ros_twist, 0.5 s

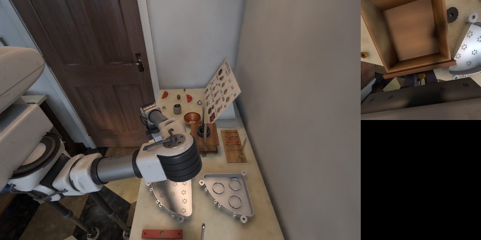R 464 319 110, 5 2 -100, 48 -88 0, 21. Base. Camera 618 -244 786, -6 74 -67, 100 3 -5

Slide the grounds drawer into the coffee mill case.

twist: {linear: {x: -0.016, y: 0.188, z: -0.098}, angular: {x: -0.01, y: 0.00, z: -0.98}}
gripper: {position: 0.000}
cmd_vel: {linear: {x: 0.000, y: 0.000}, angular: {z: 0.000}}
